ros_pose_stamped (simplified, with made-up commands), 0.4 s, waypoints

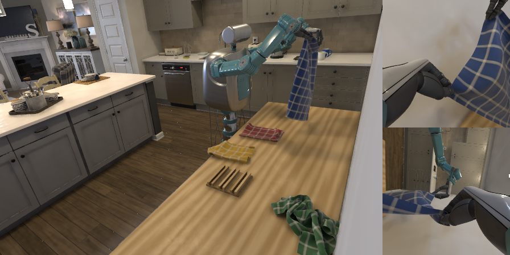R 576 -128 1418, 65 51 -57, -46 86 23, 0, tips 13 37 126, 17 49 125, 5 48 126. L 581 122 1341, 36 -30 -88, -85 29 -44, 0, tips 15 -37 125, 20 -48 125, 5 -46 125. Base. Camera 883 -1659 1616, -56 71 -43, 81 57 -11
right_pose: {position: {x: 0.5761, y: -0.1281, z: 1.4182}, orientation: {x: -0.164, y: 0.869, z: 0.213, w: 0.415}}
right_gripper: {position: 0.0000}
right_thumb: {thumb_x: 0.0134, thumb_y: 0.0374, thumb_z: 0.1257}
right_index: {index_x: 0.0173, index_y: 0.0490, index_z: 0.1249}
right_middle: {middle_x: 0.0046, middle_y: 0.0484, middle_z: 0.1262}
left_pose: {position: {x: 0.5806, y: 0.1218, z: 1.3407}, orientation: {x: -0.548, y: 0.801, z: -0.233, w: 0.063}}
left_gripper: {position: 0.0000}
left_thumb: {thumb_x: 0.0148, thumb_y: -0.0373, thumb_z: 0.1250}
left_index: {index_x: 0.0198, index_y: -0.0483, index_z: 0.1249}
left_middle: {middle_x: 0.0046, middle_y: -0.0461, middle_z: 0.1249}
base: {forward: 0.0000, left: 0.0000, turn_left: 0.000}

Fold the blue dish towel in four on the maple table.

right_pose: {position: {x: 0.5890, y: -0.1243, z: 1.4016}, orientation: {x: -0.154, y: 0.859, z: 0.197, w: 0.446}}
right_thumb: {thumb_x: 0.0177, thumb_y: 0.0644, thumb_z: 0.1151}
right_index: {index_x: 0.0198, index_y: 0.0347, index_z: 0.1191}
right_middle: {middle_x: 0.0048, middle_y: 0.0393, middle_z: 0.1218}
left_pose: {position: {x: 0.5902, y: 0.1368, z: 1.3727}, orientation: {x: -0.569, y: 0.770, z: -0.216, w: 0.194}}
left_gripper: {position: 0.0004}
left_thumb: {thumb_x: 0.0171, thumb_y: -0.0618, thumb_z: 0.1151}
left_index: {index_x: 0.0193, index_y: -0.0351, index_z: 0.1185}
left_middle: {middle_x: 0.0050, middle_y: -0.0390, middle_z: 0.1210}
